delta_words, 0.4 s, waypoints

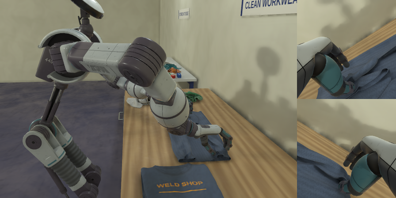R 329 570 1084, 47 88 4, 88 -47 6, 44, tips 21 25 154, 30 89 154, 6 90 154. L 234 562 1545, 47 88 4, -88 47 -6, 43, tips 21 -26 154, 30 -89 155, 6 -89 154. Base. Camera 1417, 0 29 96, 100 0 0

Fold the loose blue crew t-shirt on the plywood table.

R right 1 up 139 away 34 tipnear 2 tipleft 18 close 1t500501500i500501500m500500500 L left 56 up 113 away 105 tipnear 1 tipleft 18 close 1t500500499i500499499m500499500 B500500500
